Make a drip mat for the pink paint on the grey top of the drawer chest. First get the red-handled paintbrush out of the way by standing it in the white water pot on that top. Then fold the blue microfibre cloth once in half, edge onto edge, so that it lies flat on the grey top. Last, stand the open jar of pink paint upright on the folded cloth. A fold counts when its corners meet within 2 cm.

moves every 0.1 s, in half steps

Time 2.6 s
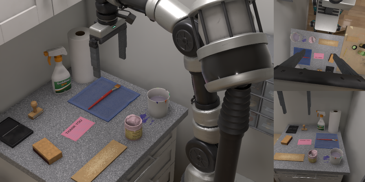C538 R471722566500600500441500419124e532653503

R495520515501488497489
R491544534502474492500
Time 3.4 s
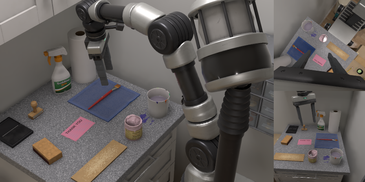C538 R466748586516599506492507401077e517661519

R474616593506428480488
R475616594506428480500
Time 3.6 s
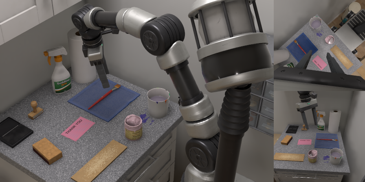C538 R464757594520597511513508401065e512666525

R473616596505430478488
R473614596505430478500
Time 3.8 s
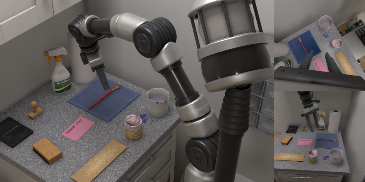C538 R462767602523596516532507406053e507671530

R471614595506430480489
R470614593506430480500
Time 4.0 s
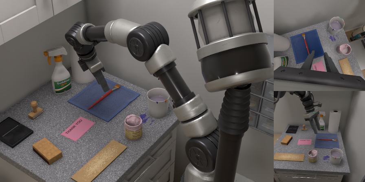C538 R460774607525595520546506412042e502678535

R471612592505432482495
R472608587504440483500
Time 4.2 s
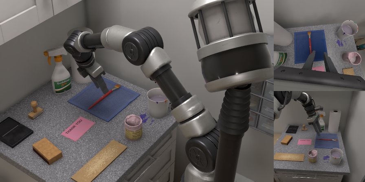C538 R458785617526593527566503425037e498684540

R474600581504452488500
R476590570503466491500
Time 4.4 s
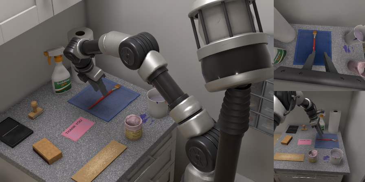C538 R456794623526591531576500435037e495691544

R480582561504480495500
R484566546503488498500
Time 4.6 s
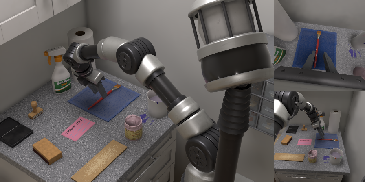C538 R454800628526591533579499439037e493698547

R488550534
R491528520
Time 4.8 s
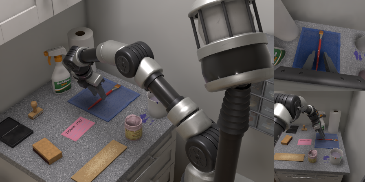C538 R453804630526591534580499440037e492703549

R497514509
hold
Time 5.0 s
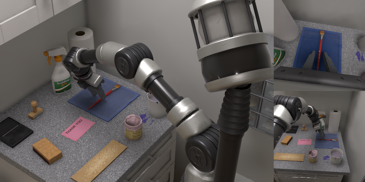C538 R453806632525591534580500441037e491705550

hold
hold
R500500500500500500491
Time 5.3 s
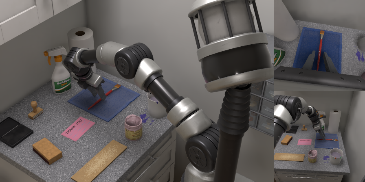C538 R453806632525591534580500441037e491705550

R500504500
R500508500
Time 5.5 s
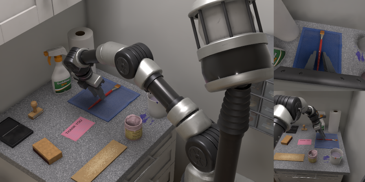C538 R453806632525591534580500441028e491705550

R501512497
R501514497
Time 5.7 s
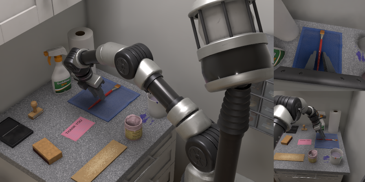C538 R453807632525591534580500441028e491705550

R501514497
R501514497
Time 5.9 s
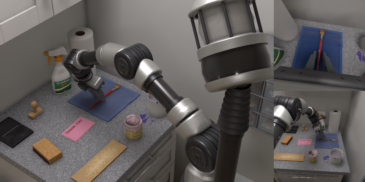C538 R453808631525591534580500441028e491705550

R502512499
R500512500
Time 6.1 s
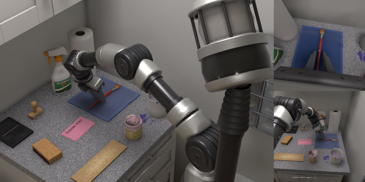C538 R453809631525591534580500441028e491706550

R500512500
R500514500
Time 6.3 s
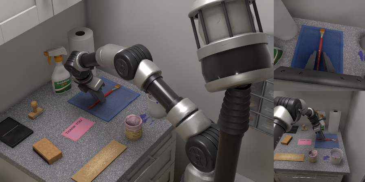C538 R453810631525591534580500441028e490706550

R500514500
R500514500
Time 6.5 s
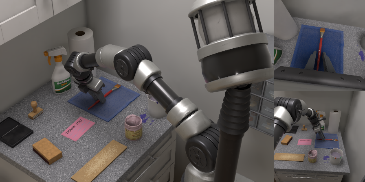C538 R453810631525590534580500441028e490707550

R500500500
hold
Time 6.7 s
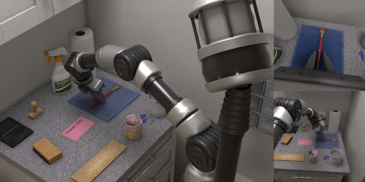C538 R453810631525590534580500441028e490707550

hold
hold
hold
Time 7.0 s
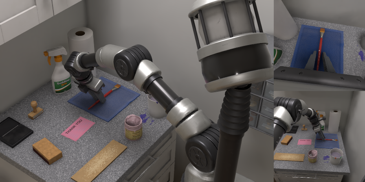C538 R453810631525591534580500441028e490707550

hold
R500498500
R500496500500500500490
R500496500500500500490
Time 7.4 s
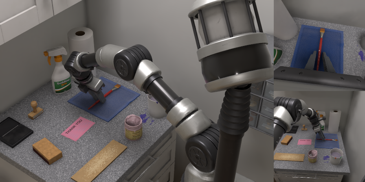C538 R453810631525591534580500441022e490706550

R500498500500500500490
R500498500500500500491
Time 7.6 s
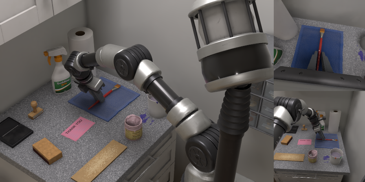C538 R453810631525591534580500441013e490706550

R500498500500500500494
R500500500500500500495
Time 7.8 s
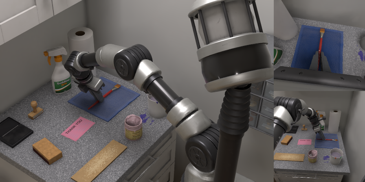C538 R453810631525591534580500441010e490706550

R500498500500500500495
R500488500500500500495
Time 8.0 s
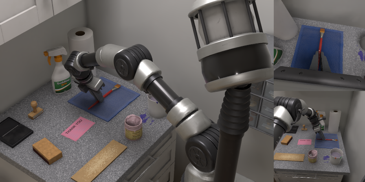C538 R453810631525591534580500441009e490706550

R500474500
R500452500
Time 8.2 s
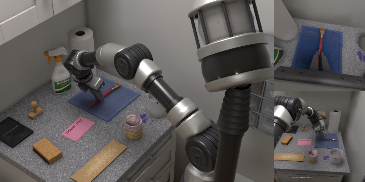C538 R453807631525591534580500441009e491705550

R500438500
R500446500
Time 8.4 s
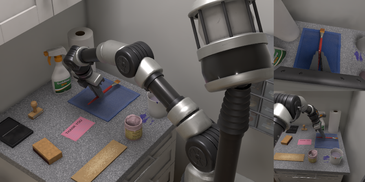C538 R453802631525591534580500441009e492703549

hold
hold
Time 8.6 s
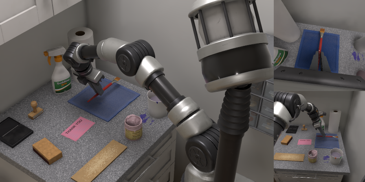C538 R453800631525591534580500441009e492701549

hold
hold
R499492498500506504500
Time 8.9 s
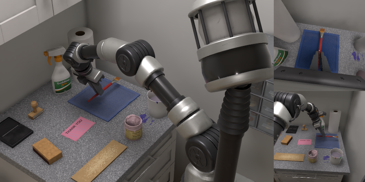C538 R453799631525591534580500441009e492701549

R497484499501514509500
R496464498503530519500
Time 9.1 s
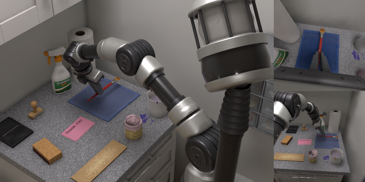C538 R453799631524591534579502439009e493700549

R496448498504542528500
R500430500506552534500
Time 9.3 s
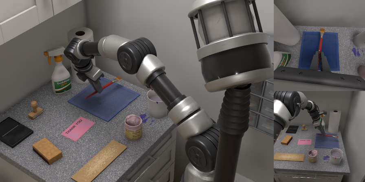C538 R453796631523592533574506433009e494698548

R506422501506558539500
R509418503506562539500
